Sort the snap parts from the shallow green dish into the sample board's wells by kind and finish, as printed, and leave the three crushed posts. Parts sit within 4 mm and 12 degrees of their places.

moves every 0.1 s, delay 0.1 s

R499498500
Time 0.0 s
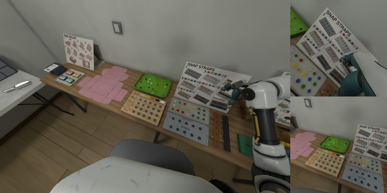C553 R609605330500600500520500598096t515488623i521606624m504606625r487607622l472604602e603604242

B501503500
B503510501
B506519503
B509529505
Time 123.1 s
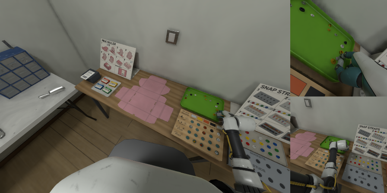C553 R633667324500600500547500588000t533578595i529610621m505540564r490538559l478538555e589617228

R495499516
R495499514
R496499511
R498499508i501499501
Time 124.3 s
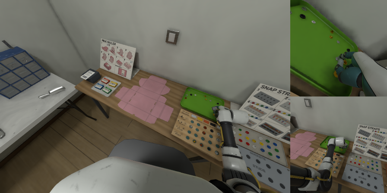C553 R631667333500600500547500588000t533578595i529610621m505540564r490538559l478538555e585620238

R505482497
R515483493
R521489490
R520494491
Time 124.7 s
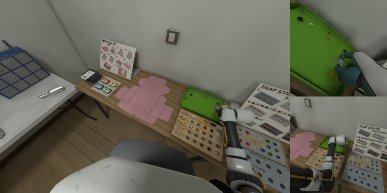C553 R634662331500600500547500588000t533578595i529610621m505540564r490538559l478538555e588617237

R513497494
hold
hold
hold
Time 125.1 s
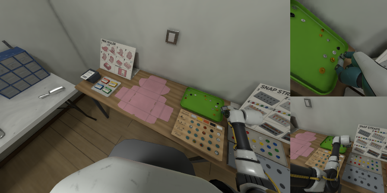C553 R639661329499600500547500588000t533578595i529610621m505540564r490538559l478538555e593614235

hold
R496502502
R492505504
R493508503
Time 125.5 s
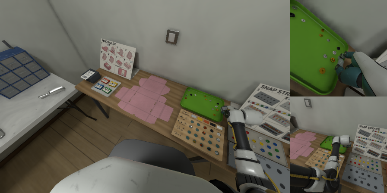C553 R639661329500600500547500588000t533578595i529610621m505540564r490538559l478538555e592615235

R496510501
R499510499
R499508500
R499505500
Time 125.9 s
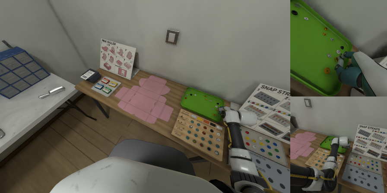C553 R637666330500600500547500588000t533578595i529610621m505540564r490538559l478538555e590617237

R499503500
R498500498
R497499497
R496499495
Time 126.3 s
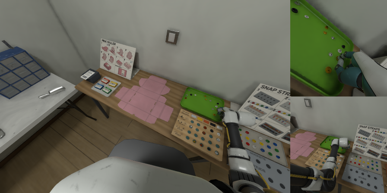C553 R637668330500600500547500588000t533578595i529610621m505540564r490538559l478538555e589617237

R496499495
R496499495i499499501
R497499496
hold
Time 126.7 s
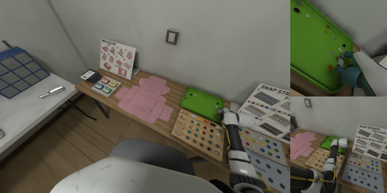C553 R636668328500600500547500588000t533578595i529611621m505540564r490538559l478538555e589617234

hold
Ri500499500
hold
hold
R498489500i500498501
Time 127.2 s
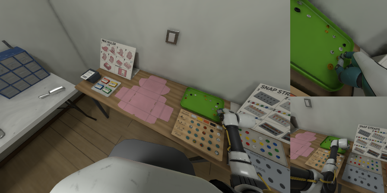C553 R636668328500600500547500588000t533578595i529611621m505540564r490538559l478538555e589617234

R500480502
R509476514i500499500
R519480526
R524488533
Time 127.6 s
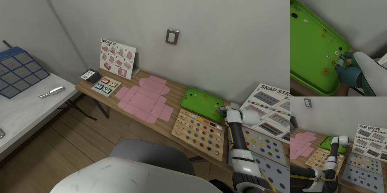C553 R638661331500600500547500588000t533578595i529609622m505540564r490538559l478538555e591616236

R523496533i500501500
R517501526
R512502518
R505502507
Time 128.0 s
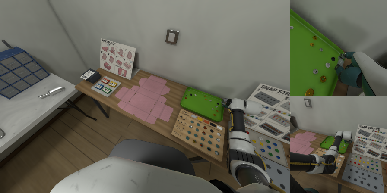C553 R647660343499600500547501588000t533578595i529610621m505540564r490538559l478538555e591611254

hold
R499498499
hold
hold
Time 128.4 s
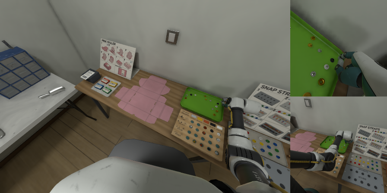C553 R648661344500600500547500588000t533578595i529610621m505540564r490538559l478538555e590610258

hold
hold
R499497499
hold
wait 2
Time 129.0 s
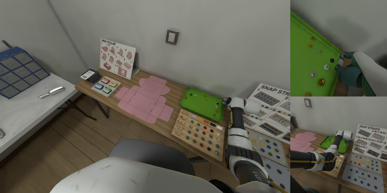C553 R648661344500600500547500588000t533578595i529610621m505540564r490538559l478538555e590610258

R496501501
R492505502
R493508502
R496509500
R499508499
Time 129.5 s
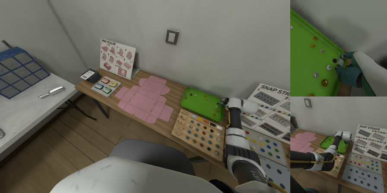C553 R646663345500600500547500588000t533578595i529610621m505540564r490538559l478538555e589611258

R499508499
R499505500
R498502499
R497499499
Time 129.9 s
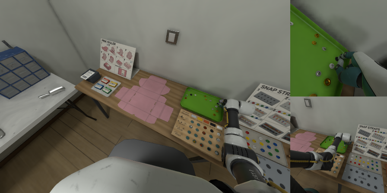C553 R646667345499600500547500588000t533578595i529610621m505540564r490538559l478538555e588611260

R495499498
R492499498
R490499497
R488498497
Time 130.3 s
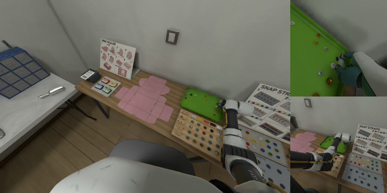C553 R645667345500600500547500588000t533578595i529611621m505540564r490538559l478538555e587612258

R487498496
R487498496i501499500
R488499497
R492498498i501498500
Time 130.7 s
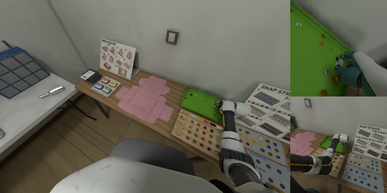C553 R640667344500600500547500588000t533578595i529611621m505540564r490538559l478538555e586614255

R494498498i500499500
hold
Ri499499500
hold
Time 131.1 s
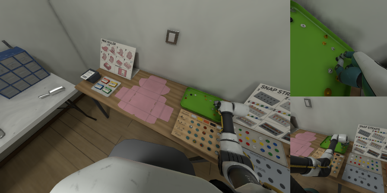C553 R638667343500600500547500588000t533578595i529609621m505540564r490538559l478538555e585616253

hold
R499492500i500500501
R498484501
R495478508i500501500
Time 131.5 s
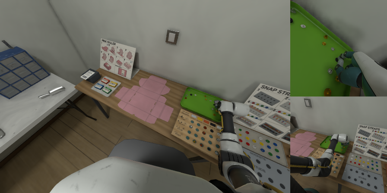C553 R638666343500600500547500588000t533578595i529609621m505540564r490538559l478538555e585616253

R492478516
R487484527
R483492534
R483498534
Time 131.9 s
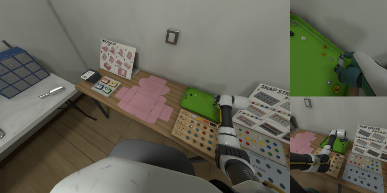C553 R634659352499600500547500588000t533578595i529610621m505540564r490538559l478538555e583614259

R486500528
R490501520
R492502514
R496501506
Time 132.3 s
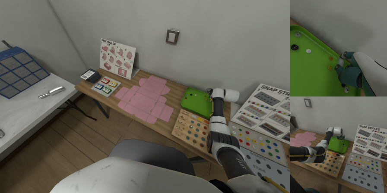C553 R630660362499600500547501588000t533578595i529610621m505540564r490538559l478538555e578610271

R498500501
hold
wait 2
R495501501
R492505503
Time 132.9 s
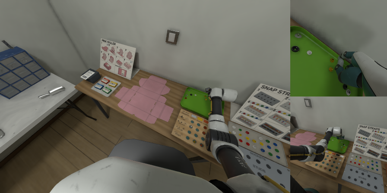C553 R629661363500600500547500588000t533578595i529610621m505540564r490538559l478538555e577609273

R493508502
R496509501
R499509499
R499507499
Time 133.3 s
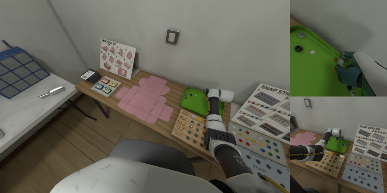C553 R627665364500600500547500588000t533578595i529610621m505540564r490538559l478538555e575609275

R499505499
R498502499
R498500498
R496499496
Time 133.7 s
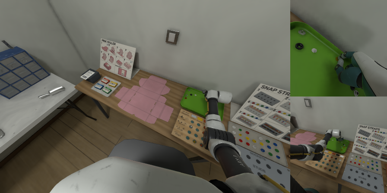C553 R627667365500600500547500588000t533578595i529610621m505540564r490538559l478538555e575609275

R494499494
R491498492
R489498490
R488498489i500499501
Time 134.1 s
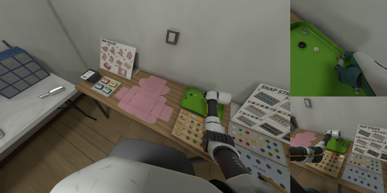C553 R625668363500600500547500588000t533578595i529611621m505540564r490538559l478538555e574612272

R487499488
R487499489
R488499490500500500500
R490499491
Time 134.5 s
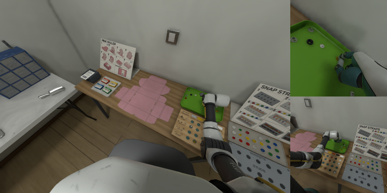C553 R621667358500600500548500588000t533578595i529611621m505540564r490538559l478538555e572617266

R492499493
R495499495
Ri501499500
hold
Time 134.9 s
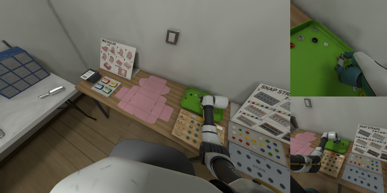C553 R618668356500600501548499588000t533578595i529611621m505540564r490538559l478538555e570619263

hold
Ri500498500
R499494499
R498488499i499498501
R495481502
